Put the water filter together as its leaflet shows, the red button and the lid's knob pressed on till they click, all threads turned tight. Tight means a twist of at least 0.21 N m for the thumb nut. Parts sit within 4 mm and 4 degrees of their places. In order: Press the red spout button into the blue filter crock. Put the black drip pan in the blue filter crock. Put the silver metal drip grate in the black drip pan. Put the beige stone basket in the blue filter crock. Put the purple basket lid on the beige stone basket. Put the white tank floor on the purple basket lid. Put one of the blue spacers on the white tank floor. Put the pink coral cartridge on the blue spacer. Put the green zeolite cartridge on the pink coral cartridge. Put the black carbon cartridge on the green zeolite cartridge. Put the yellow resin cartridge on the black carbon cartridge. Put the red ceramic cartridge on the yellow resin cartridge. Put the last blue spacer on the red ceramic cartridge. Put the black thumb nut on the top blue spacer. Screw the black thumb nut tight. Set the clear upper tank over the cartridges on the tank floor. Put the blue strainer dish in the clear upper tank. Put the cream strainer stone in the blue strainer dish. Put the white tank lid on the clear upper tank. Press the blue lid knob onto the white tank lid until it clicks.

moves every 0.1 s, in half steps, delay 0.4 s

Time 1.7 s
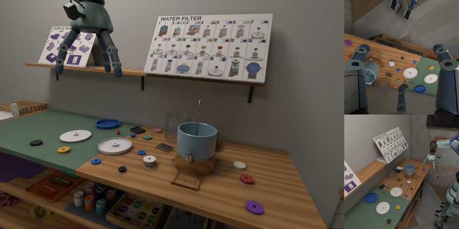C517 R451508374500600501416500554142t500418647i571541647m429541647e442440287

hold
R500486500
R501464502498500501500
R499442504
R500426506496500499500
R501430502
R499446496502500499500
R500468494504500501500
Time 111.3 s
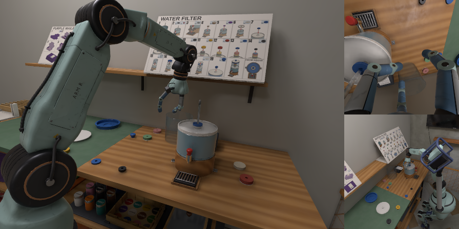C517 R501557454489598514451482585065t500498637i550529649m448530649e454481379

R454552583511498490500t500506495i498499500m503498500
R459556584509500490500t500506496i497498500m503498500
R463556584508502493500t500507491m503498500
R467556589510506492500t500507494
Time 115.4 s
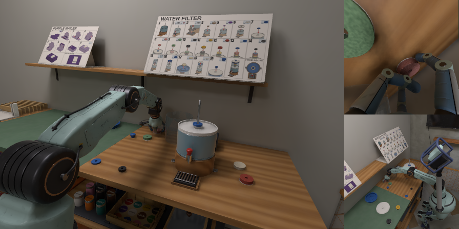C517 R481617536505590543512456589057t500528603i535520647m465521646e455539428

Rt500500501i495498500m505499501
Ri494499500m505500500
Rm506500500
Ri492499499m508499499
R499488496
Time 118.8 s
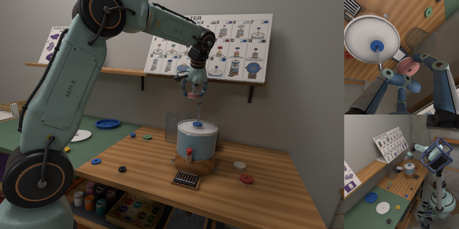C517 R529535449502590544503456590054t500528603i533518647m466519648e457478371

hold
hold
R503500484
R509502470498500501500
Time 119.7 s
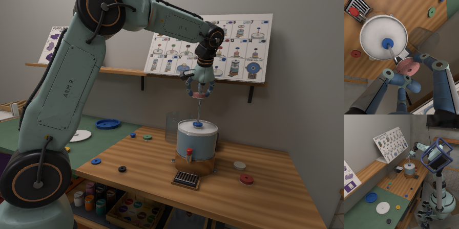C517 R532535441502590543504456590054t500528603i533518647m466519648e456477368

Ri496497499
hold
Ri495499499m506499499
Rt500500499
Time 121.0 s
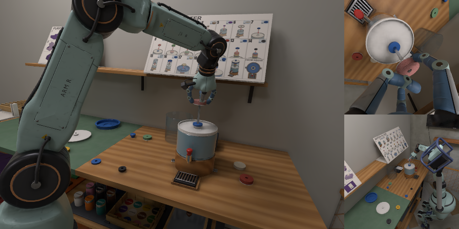C517 R532544438501587549504451587053t500528602i533517647m467518648e456477367

R499544498t500500501
R500526500i495499499m505499499
Rm505498499
Ri496498499
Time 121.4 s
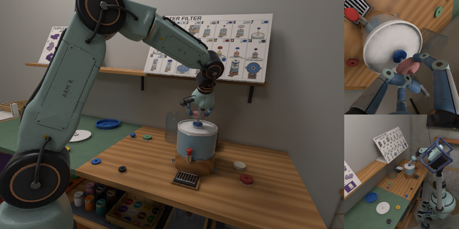C517 R532559438502586552504448586053t500528602i533517647m467518648e458478369

Rt500500499
Ri505503500m495503500
Ri505505500
Rt500500501i505506501m494504501
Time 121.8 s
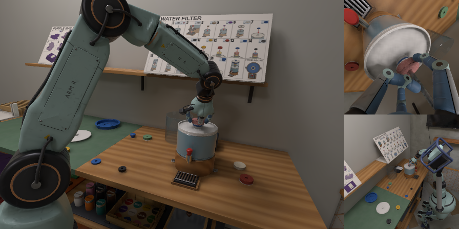C517 R533564438502586551504449586053t500528602i533517647m466517648e459478369

Ri505504500m496503500
Ri502502500
Rm500501499
Rt500500499i499500499
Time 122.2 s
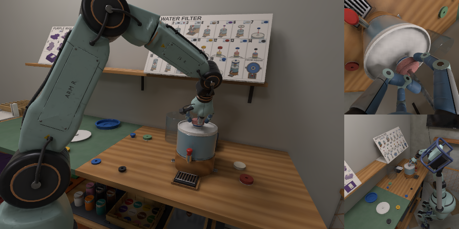C517 R533564438502586551504449586059t500528601i537519647m463519648e459478369

Rt500499499
hold
Rt500500501
hold
Ri500501500m500501499
hold
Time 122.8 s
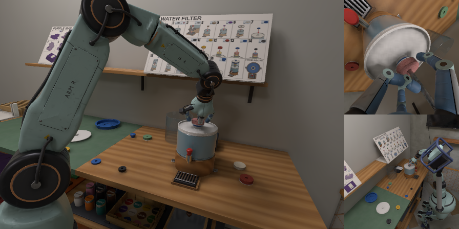C517 R533564438502586551504449586062t500528602i539522647m461522647e459478369

R500496500t500500498
R500478500
R500456500t500500499
R500432500t500500501
R500416500
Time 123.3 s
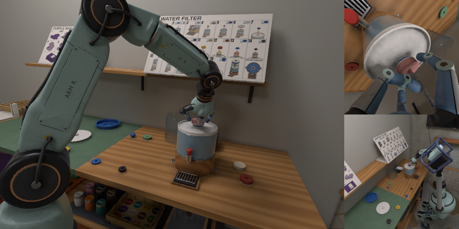C517 R533563438502586551504449586063t500528602i539522647m461522646e459478369

R500412500
R500414500
R500434500
R501452502t500500499
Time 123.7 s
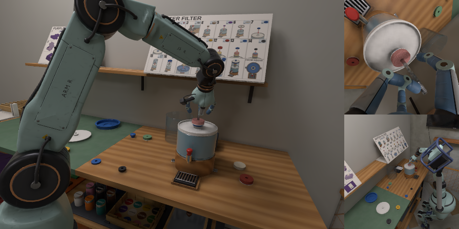C517 R532550438502586551504449586063t500528602i539523647m461522646e456476367

R501476502t500501500
Rt500500501
Rt500500501
hold
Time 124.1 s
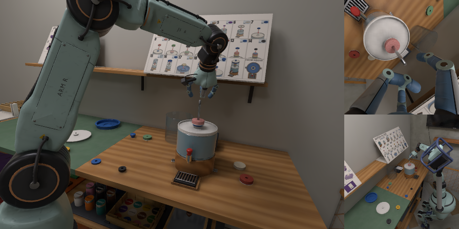C517 R532534438502586551504449586063t500528602i539523647m461522646e454476366

R498500501t500489516i490494500m510494500
R491496510498500501500t500457538i501500500m500500501
R477494520496500501500t500431540m498501500
R462516536494500502500t500446525
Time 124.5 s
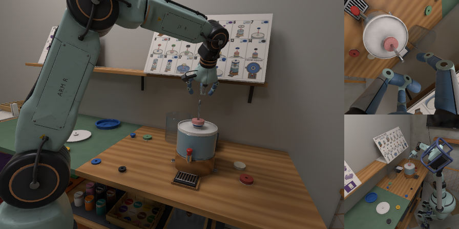C517 R532533438502586551504449586063t500528603i539523647m461522646e454476366

R447540548492502503500t500467508i503502500m497502500
R442556553491502503500t500487501
R442564553491502503500
R445568555491502503500t500496500
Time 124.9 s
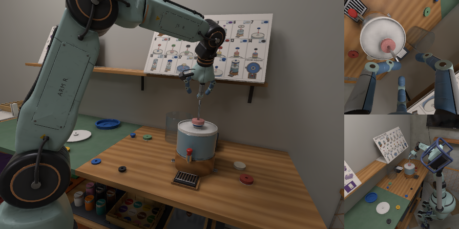C517 R528534442501587549504451587064t500469645i539522647m462522647e453475367

R444568553492502503500
R444570553492502503500
R446572552492502501500t500499500
R448572553492502501500
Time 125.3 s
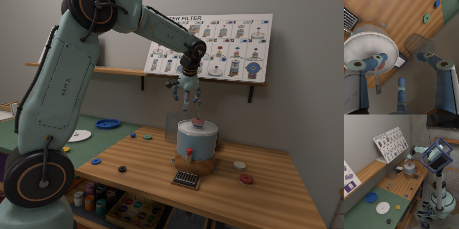C517 R515548454500590543507457590075t500456646i540523647m460523647e451476371

R450572553492502503500
R452574552492502503500
R454574551492502501500
R455574553490502501500
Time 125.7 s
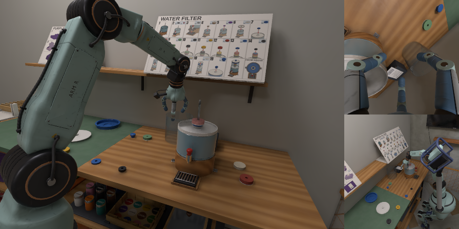C517 R503564466500593537509464593076t500454647i540523647m460523647e452480378

R455576553491502503500
R457576553489502504500
R457574553488504502500
R455572560486504503500
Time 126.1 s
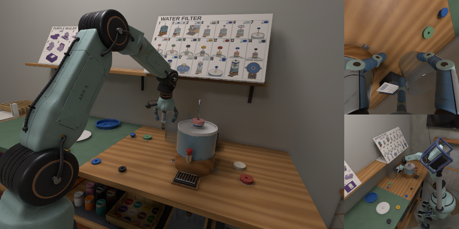C517 R493581478499595530511471595076t500454647i540523647m460523647e454487390

R454566564484502503500
R453550573481500500500
R451530580480500498500
R452514577482498498500
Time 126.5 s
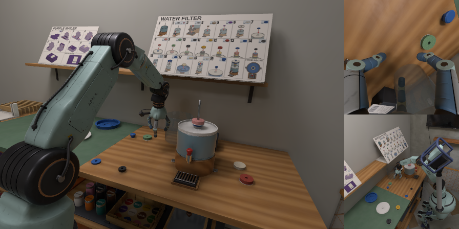C517 R483597490497598520514481597076t500454647i540523647m460523647e455499405

R461506566486498496500
R475512544490498495500
R487520525
R496514512
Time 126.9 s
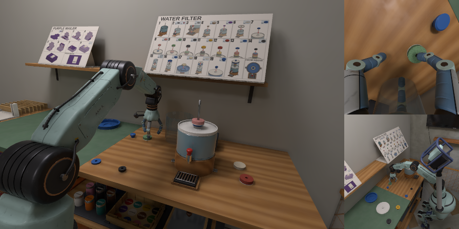C517 R472605506498600505514496599076t500454647i540523647m460523647e452521422

hold
hold
hold
hold
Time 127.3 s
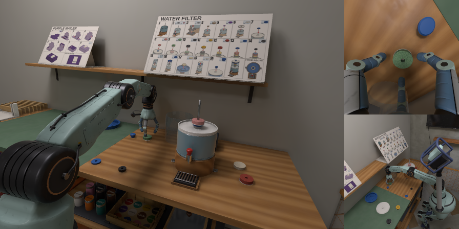C517 R469608513500600500513500599076t500454647i540523647m460523647e450537428

R501514502t500512500i490494500m510494500
R499530503
R499534503t500512500i489494500m511494500
R500528500t500501500i496498500m504498500
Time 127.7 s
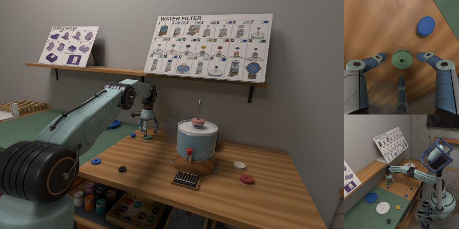C517 R469608513500600500513500599076t500454647i540523647m460523647e450537428

R500516500t500506499i493496498m507496498
Rt500512496i486492495m514492494
Rt500519493i478488490m522487490
Ri479488491
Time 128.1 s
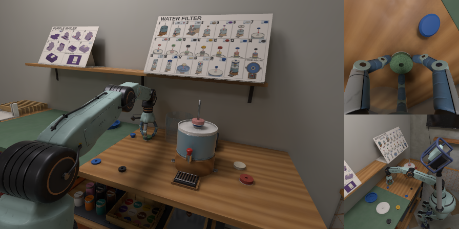C517 R468614513500600500513500599053t500466647i530517647m470517647e450540429

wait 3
R504476494501498497500
R508452487503494497500
R520440466509488495500
R533440447515484493500
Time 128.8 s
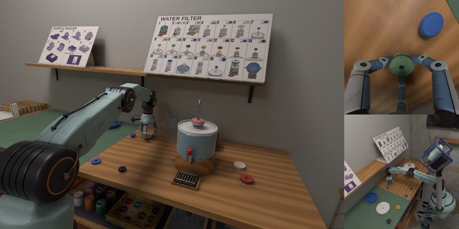C517 R468615513500600500513500599048t500468646i528516646m472516646e450540429

R541440435516480492500
R546440431516480490500
R548438435509482490500
R550434441504484492500
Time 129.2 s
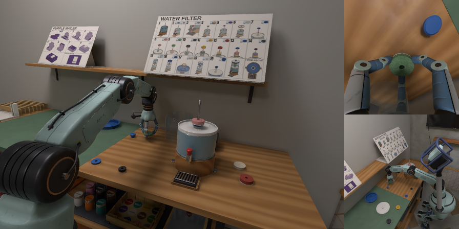C517 R472605508503600506506494600048t500468646i528516646m472516646e451518420

R550430447499486496500
R551424451496488499500
R551420457494490500500
R550420460493492498500
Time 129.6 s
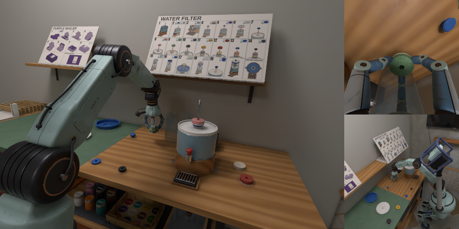C517 R482591494508598517491484598048t500468646i528516646m472516646e452498405

R548420461493492498500
R548418461492492501500
R548420462494492500500
R550422462494490500500
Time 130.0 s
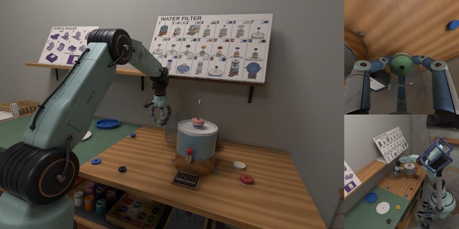C517 R493574484508598515482486597048t500468646i528516646m472516646e454491396

R554424459492490501500
R555428458492488501500
R560432459492486503500
R563438455491484503500
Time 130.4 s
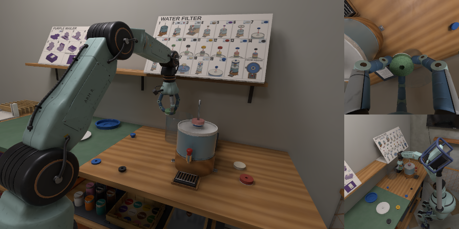C517 R504557474508599511476491597048t500468646i528516646m472516646e457489392

R568446452489482506500
R567456450489482506500
R555472452493484504500
R536488458495490504500
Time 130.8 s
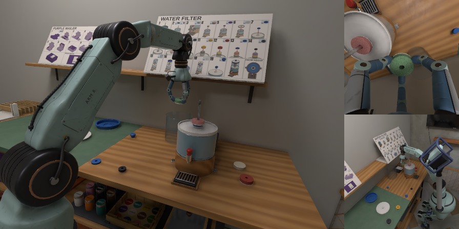C517 R517540465505600506466496594048t500468646i528516646m472516646e464492392

R518496473
hold
R500502500
hold
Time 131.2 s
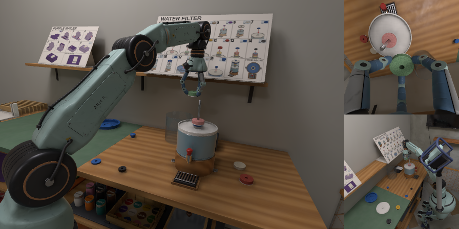C517 R529532454501600501454500589048t500468646i528516646m472516646e474498392

Rm521489491
hold
hold
R504502482
